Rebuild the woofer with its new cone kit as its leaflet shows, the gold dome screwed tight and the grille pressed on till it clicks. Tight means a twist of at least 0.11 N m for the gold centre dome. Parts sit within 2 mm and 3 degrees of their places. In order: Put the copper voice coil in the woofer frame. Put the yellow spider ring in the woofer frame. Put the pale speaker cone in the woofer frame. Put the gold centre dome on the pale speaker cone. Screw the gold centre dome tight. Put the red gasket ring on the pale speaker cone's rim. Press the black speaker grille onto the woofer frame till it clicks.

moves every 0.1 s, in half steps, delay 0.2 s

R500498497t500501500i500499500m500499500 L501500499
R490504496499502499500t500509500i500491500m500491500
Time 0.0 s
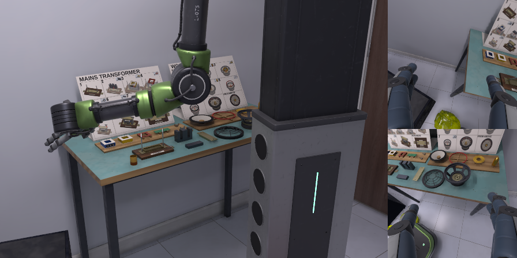C520 R605615659443569544563503578126t500425646i512574647m488574647e618555570 L401615548453561563575490566126t500575645i512426647m488426647e497561508

R470514494495506493500t500512500i500488500m500488500
R443524489492510488500t500511500i500489500m500489500 L500498497
R420532481489514482500t500510499i500490499m500490499
R401536469489520479500t500511500i500489500m500489500
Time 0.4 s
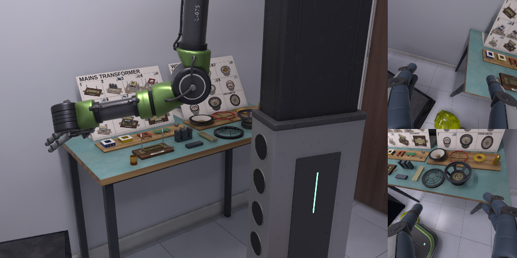C520 R602616659445571544565503576111t500435646i512563647m488563647e617556569 L401615548453561563575490566126t500575645i512426647m488426647e497561508

R395534461488524478500t500511500i500489500m500489500
R394528450489526482500t500512500i500488500m500488500
R398520440489528485500t500511500i500489500m500489500
R403512431492528488500t500504500i500497500m500497500
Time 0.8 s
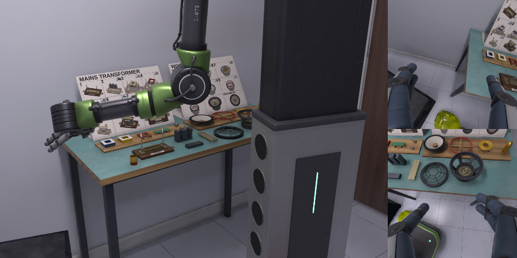C520 R585623654461581544574499567086t500448646i512551647m488551647e610559559 L401615548453561563575490566126t500575645i512426647m488426647e497561508

R410504426494528492500t500515498i500489499m500489499
R426498433497524497500t500503500i500497500m500497500
R445494445497518500500t500515498i500487499m500487499
R467494465499512501500t500496500i500502500m500502500
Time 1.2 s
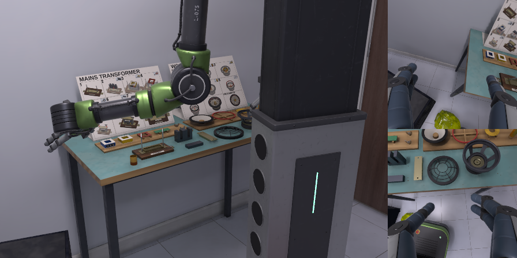C520 R568625642476586545584496553063t500461645i512540646m488540646e606561544 L401615548453561563575490566126t500575645i512426647m488426647e497561508

R485496481t500495500
hold
hold
hold
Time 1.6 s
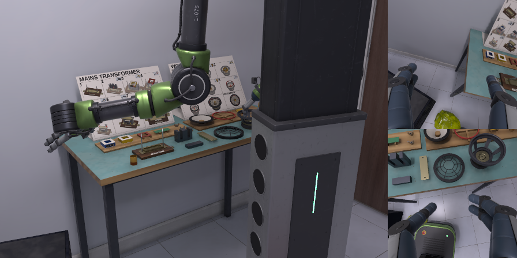C520 R562625636479586546588496547063t500460645i512539646m488539646e607561536 L401615548453561563575490566126t500575645i512426647m488426647e497561508

hold
hold
hold
R504498498
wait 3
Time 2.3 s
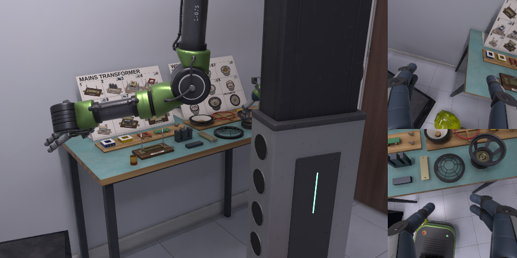C520 R562625636478586546588497547066t500458645i512541646m488541646e607561536 L401615548453561563575490566126t500575645i512426647m488426647e497561508

hold
B501498504
B501495510
B502492518
B503490525
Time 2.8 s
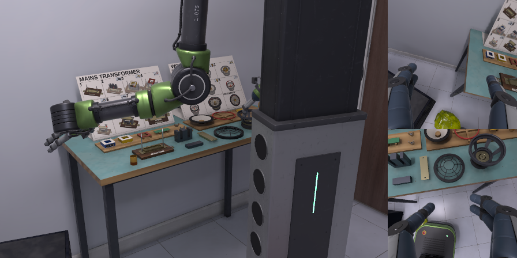C520 R562625636478586546588497548066t500458645i512541646m488541646e608561536 L401615547453561563574490566126t500575645i512426647m488426647e497561508

B505487531
B506484538
B507481544
B507478550
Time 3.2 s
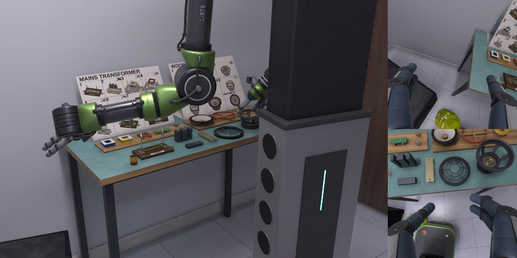C520 R556625639475586544584497554066t500458645i512541646m488541646e609561542 L402615539448561560570490571126t500575645i512426647m488426647e501561506

B508476556
B509474561
B510472566
B511471570
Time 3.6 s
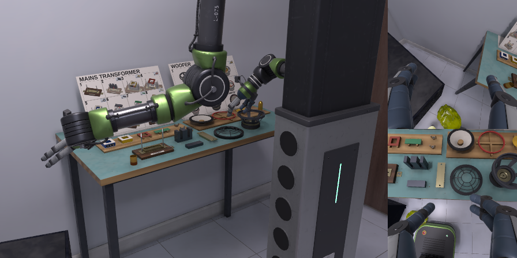C520 R544625643469586540575497566066t500458645i512541646m488541646e611561555 L406615521440561551558489581126t500575645i512426647m488426647e509561503

B512469574
B513467577
B513466580
B513466582
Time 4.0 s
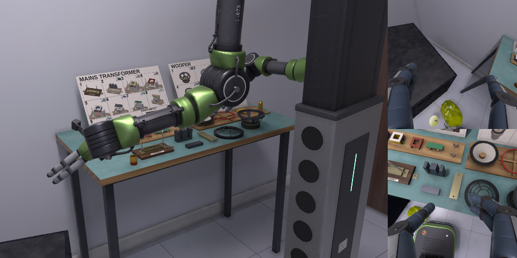C520 R526624645461586533560497580066t500458645i512541646m488541646e610561573 L417614497431561538540489591126t500575645i512426647m488426647e521561502

B513465583
B514464584
B514464585
B514465585
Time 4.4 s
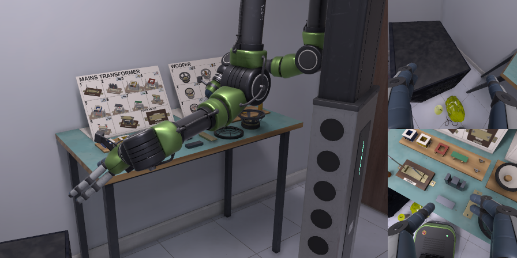C520 R505625643454586522539497592066t500458645i512541646m488541646e604561594 L435614473424561520517490598126t500575645i512426647m488426647e535561503

R500500500 B513465584
B513465582
B513466580
B513468578
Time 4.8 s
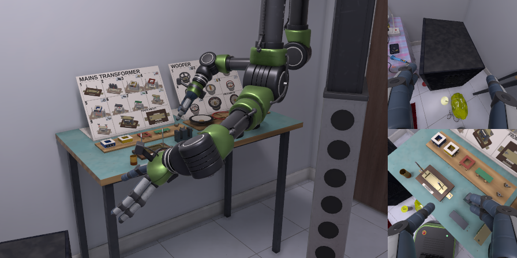C520 R485625636450586510514497599066t500458645i512541646m488541646e592561613 L460614454421561500492490599126t500575645i512426647m488426647e549561507

B512469575
B511470571
B510471567
B510474562
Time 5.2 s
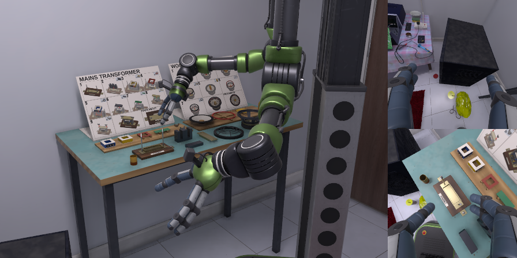C520 R468625625449586498491497599066t500458645i512541646m488541646e578561627 L486614441423561481469490594126t500575645i512426647m488426647e560561515

B509476557
B508478551
B506480546
B505483540
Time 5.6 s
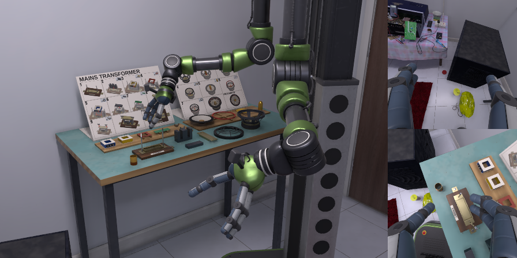C520 R456625613451586488472497596066t500458645i512541646m488541646e564561636 L509614437428561467451490587126t500575645i512426647m488426647e568561522

B505486533
B504489526
B503492519
B501495512
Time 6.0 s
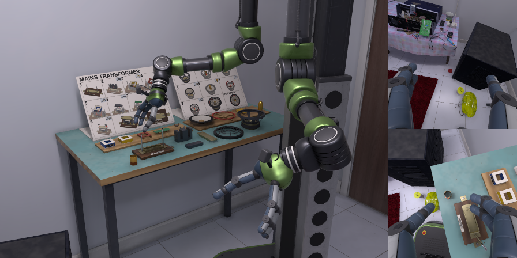C520 R450625604452586483460497592066t500458645i512541646m488541646e554561641 L524614436433561458441490580126t500575645i512426647m488426647e572561528

hold
hold
hold
hold
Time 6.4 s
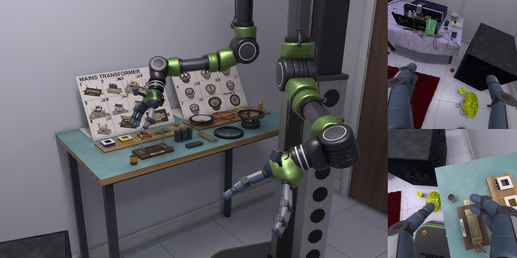C520 R449625601453586481457497590066t500458645i512541646m488541646e551561642 L529614436435561456438490578126t500575645i512426647m488426647e574561530

hold
hold
R494510497503498494500t500504500i500497500m500497500
R488522492508498485500t500512500i500488500m500488500
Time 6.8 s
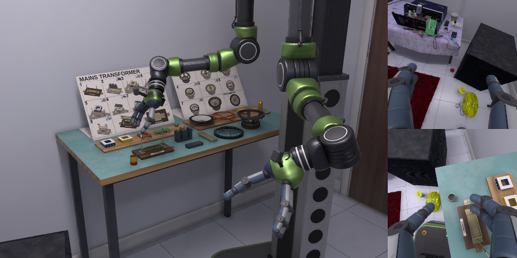C520 R449625601453586481457497590066t500458645i512541646m488541646e551561642 L530615436434561456438490578126t500575645i512426647m488426647e574561530

R480538487512496475500t500508500i500494500m500494500
R475552486515494468500t500502500i500498500m500498500
R472560486517492464500t500502500i500499500m500499500
R475564486518492462500t500513497i500490498m500490498
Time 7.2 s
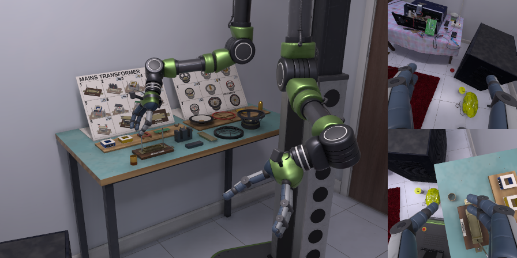C520 R447628600460590483455497589050t500466645i512534646m488534646e545561641 L530614436434561456438490578126t500575645i512426647m488426647e574561530

R481566488519492461500t500503500i500497500m500497500
R487566491518492462500t500506499i500495499m500495499
R493558496515494468500t500497502i500500501m500500501
R496550499512496475500t500498501i500500501m500500501
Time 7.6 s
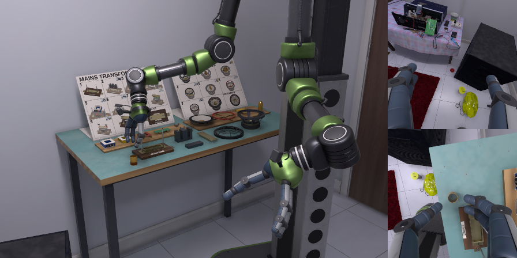C520 R443641597482598492450498587038t500473644i512529646m488529646e524558636 L529615436435561456438490578126t500575645i512426647m488426647e574561530

R500542500
R501536501503498494500
R503524503
hold
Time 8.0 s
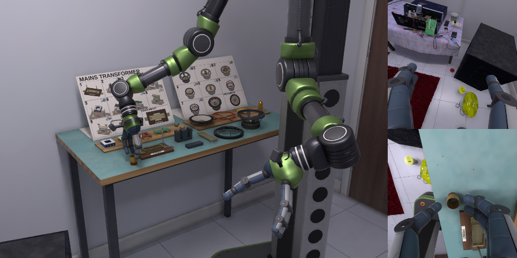C520 R442651597499600500448500585041t500471645i512529647m488529647e505550630 L529615436434561456438490578126t500575645i512426647m488426647e574561530

hold
hold
Rt500504500i500495500m500495500
Rt500512500i500488500m500488500
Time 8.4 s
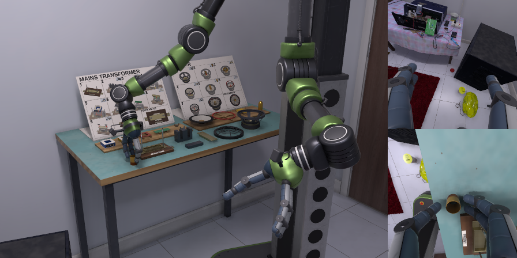C520 R442654597500600500447500585042t500470645i512529647m488529647e501548629 L529615436434561456438490578126t500575645i512426647m488426647e574561530

Rt500512500i500488500m500488500
Rt500511500i500488500m500488500
Rt500503499i500496499m500496499
Rt500505498i500496498m500495498
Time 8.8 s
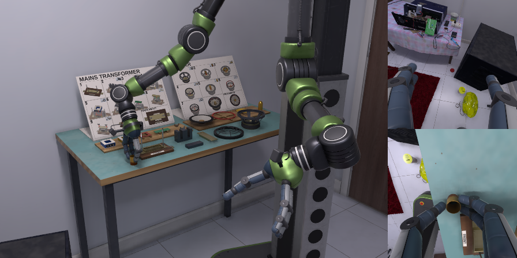C520 R442654597500600500447500585022t500480646i512519647m488519647e501548629 L529615436434561456438490578126t500575645i512426647m488426647e574561530

Rt500508496i500495497m500494497
hold
Rt500509497i500494498m500492498
hold
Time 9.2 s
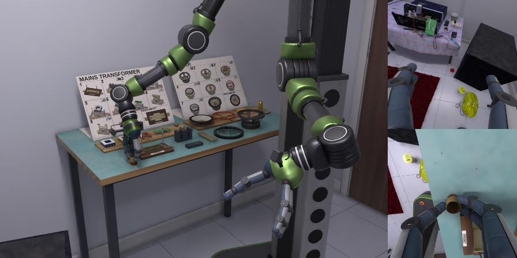C520 R442654597500600500447500585020t500481645i512518646m488518647e501548629 L529615436434561456438490578126t500575645i512426647m488426647e574561530

Ri500493498
hold
R501496501
R503480503
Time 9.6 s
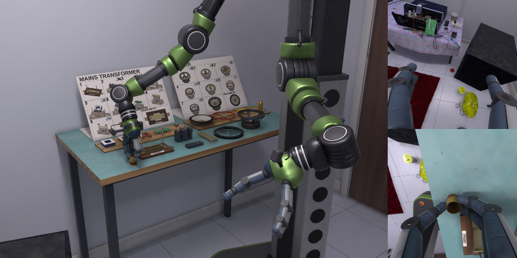C520 R442654597500600500447500585019t500482645i512518646m488518647e501548629 L529615436434561456438490578126t500575645i512426647m488426647e574561530

R507460504
R523434513500502500500
R544420523500504500500
R568420538
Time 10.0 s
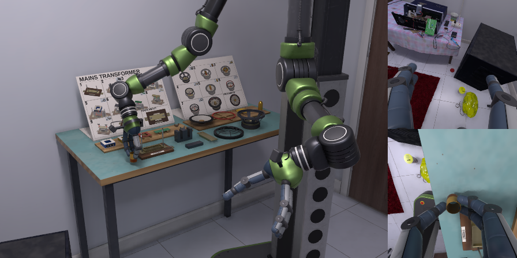C520 R442650597500600500447500585019t500482645i512518646m488518647e505550630 L529615436434561456438490578126t500575645i512426647m488426647e574561530

R586432548500504500500
R598450556500504500500
R603464559500506497500
R605476557
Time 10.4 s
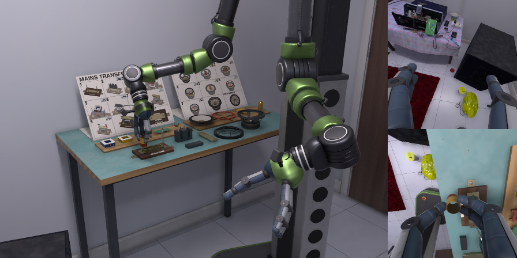C520 R454636603499600500449500586019t500482645i512518646m488518647e525558636 L530615436434561456438490578126t500575645i512426647m488426647e574561530

R600482556501504499500
R584490547
R563494535500502500500
R536498520
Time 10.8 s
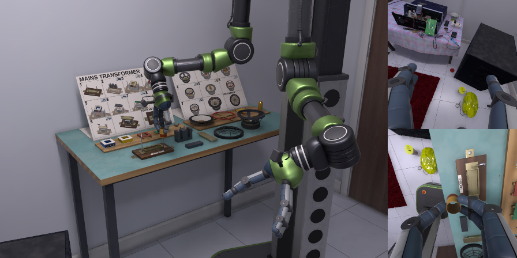C520 R472632613500600500452500588019t500482645i512518646m488518647e546561641 L529615436434561456438490578126t500575645i512426647m488426647e574561530

hold
R503500503
hold
hold
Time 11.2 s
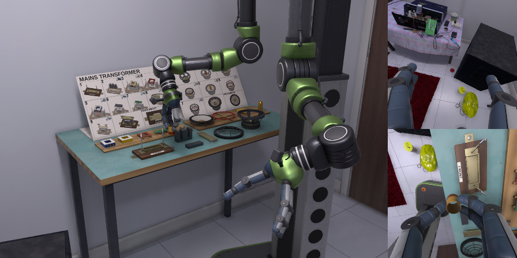C520 R478631617500600500452500588019t500482645i512518646m488518647e554560642 L530615436434561456438490578126t500575645i512426647m488426647e574561530

Ri500494499m500491497
B500500496
B500500489
B500500480
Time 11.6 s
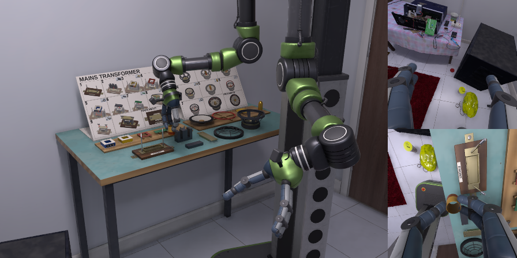C520 R478631617500600500452500588019t500482645i512518647m488518647e554560642 L529615436434561456438490578126t500575645i512426647m488426647e574561530

B500500472
B500500464
B500500457
B500500450
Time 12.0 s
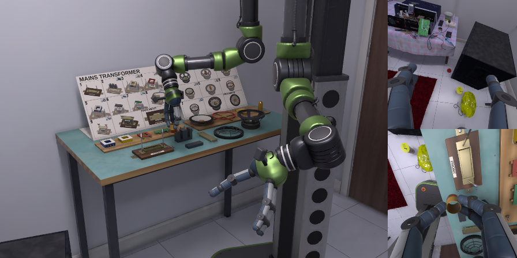C520 R480631623500600500458500591019t500482645i512518647m488518647e557560643 L519615439432561461443490582126t500575645i512426647m488426647e570561530

B501500443
B501500437
B500500432
B500500428
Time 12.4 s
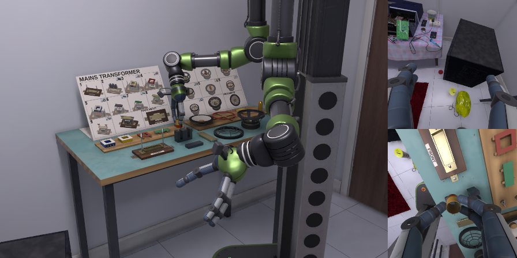C520 R486631639500600500473500596019t500482645i512518647m488518647e565560646 L495615451426561472457490590126t500575645i512426647m488426647e561561532

B500500424
B501500421
B501500419
B500500417
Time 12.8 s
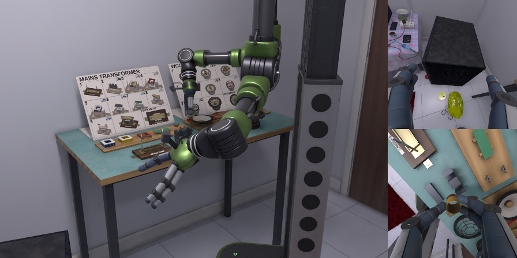C520 R499631658500600500495500600019t500482645i512518647m488518647e576560648 L466615473422561489478490597126t500575645i512426647m488426647e549561538

B500500416
B501500417
B501500418
B500500420
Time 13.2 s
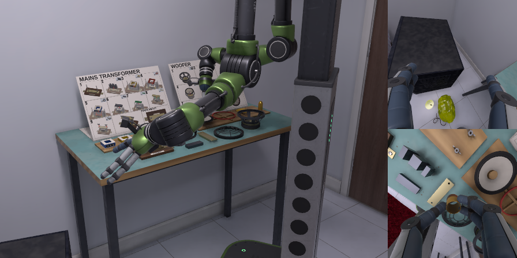C520 R517631676500600500520500598019t500482645i512518647m488518647e590560647 L440615505422561508503490599126t500575645i512426647m488426647e536561547

B500500423
B500500426
B500500430
B500500436
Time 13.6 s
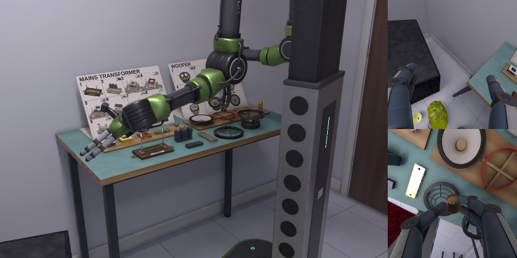C520 R538631688500600500542500591019t500482645i512518647m488518647e602560643 L423615540426561527526490596126t500575645i512426647m488426647e526561559

B501500442
B501500448
B500500454
Rt500507498m500491496 B500500461
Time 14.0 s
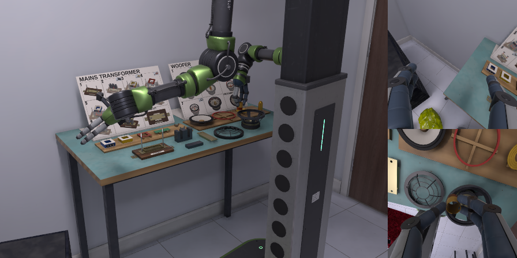C520 R557631694500600500559500581019t500482645i512518647m488518647e612560637 L416614570432561540543490589126t500575645i512426647m488426647e520561570

B500500469
B500500478
B500500486
hold
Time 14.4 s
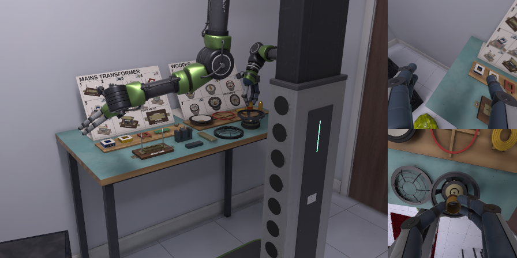C520 R568631696500600500567500574019t500481645i512517647m488518646e617560633 L414615588437561547553490584126t500575645i512426647m488426647e518561577

hold
hold
hold
hold
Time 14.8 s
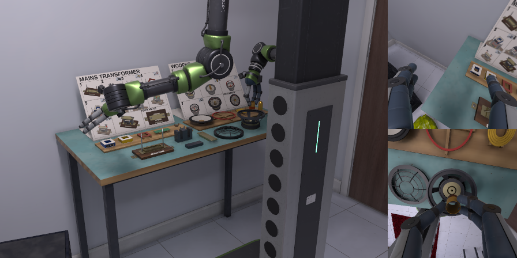C520 R570631696500600500568500573019t500481645i512517647m488518646e618560632 L414615591438561548554490583126t500575645i512426647m488426647e518561579

R498510496
R497520494
R497522494
R500516497
hold
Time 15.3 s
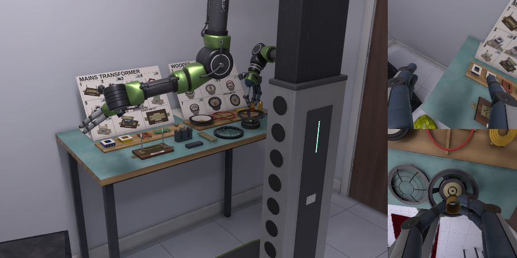C520 R569633696500600500568500573019t500481645i512517647m488518646e618560632 L414615591438561548554490583126t500575645i512426647m488426647e518561579

R501504499
R501502499
R501502499
hold
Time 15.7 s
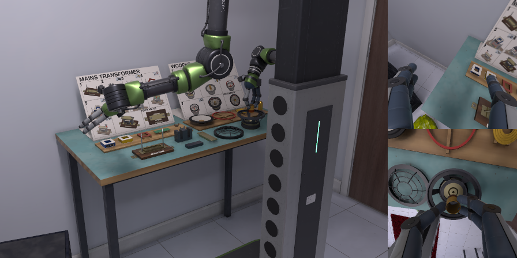C520 R569635696500600500568500573019t500481645i512517647m488518646e618560632 L414615591438561548554490583126t500575645i512426647m488426647e518561579

hold
R501520501503500503500
R503542503506500503500
R504556501507500504500
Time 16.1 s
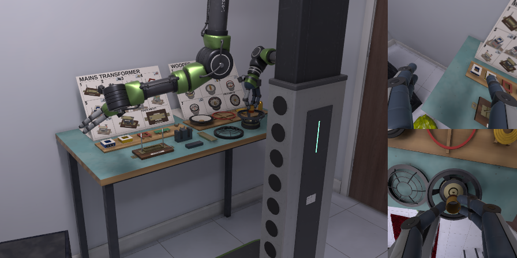C520 R569636696500600500568500573019t500481645i512517647m488518646e618560633 L414615591438561548554490583126t500575645i512426647m488426647e518561579

R503554500506500505500
R503544500504500504500t500508498i500494498m500492498
R503534500
R501526499
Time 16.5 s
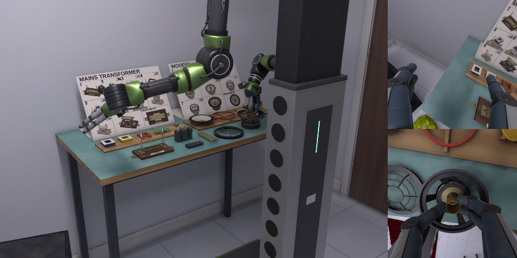C520 R569645696497600504568499573019t500481645i512517647m488518646e617561633 L414615591438561548554490583126t500575645i512426647m488426647e518561579

R501522499
R501514499
hold
hold
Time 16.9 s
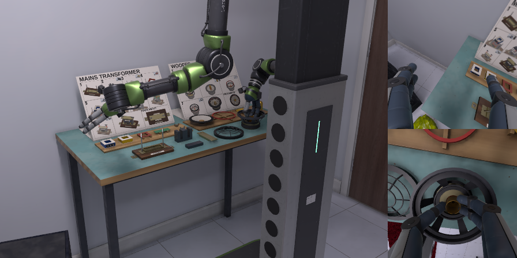C520 R569650696497600504568499573020t500481645i512517647m488518646e617561634 L414615591438561548554490583126t500575645i512426647m488426647e518561579

hold
Rt500504499i500497499m500496499
Rt500501500i500499500m500499500
Rt500499500i500502500m500502500
Rt500497500i500503500m500503500
Rt500496500i500504500m500504500
hold
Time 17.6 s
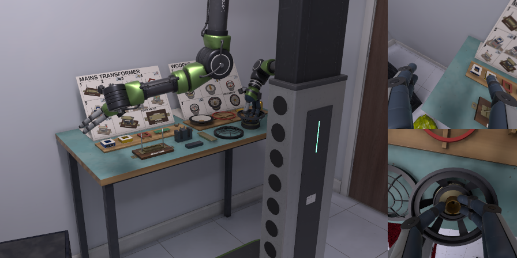C520 R569650696497600504568499573023t500479646i512519647m488519647e617561635 L414615591438561548554490583126t500575645i512426647m488426647e518561579

Ri500503500
hold
R501488499
R501466499
R501448499
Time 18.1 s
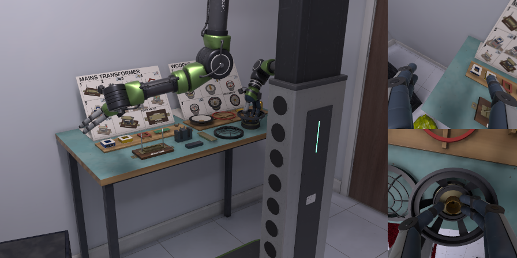C520 R569650696497600504568499573029t500476646i512522647m488523647e617561635 L414615591438561548554490583126t500575645i512426647m488426647e518561579

R501442499
R503452500
hold
hold
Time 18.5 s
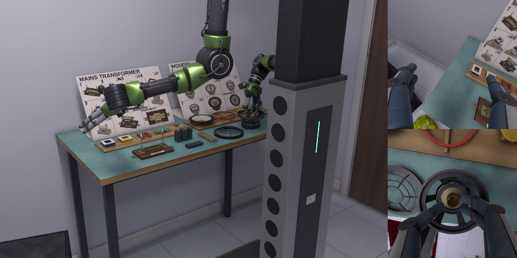C520 R569643696497600505568499573030t500476646i512523647m488523647e618560632 L414615591438561548554490583126t500575645i512426647m488426647e518561579

R501498499
hold
hold
R504490517504504504500t500492500i500507500m500507500
R503480538512510508500t500484500i500516500m500516500
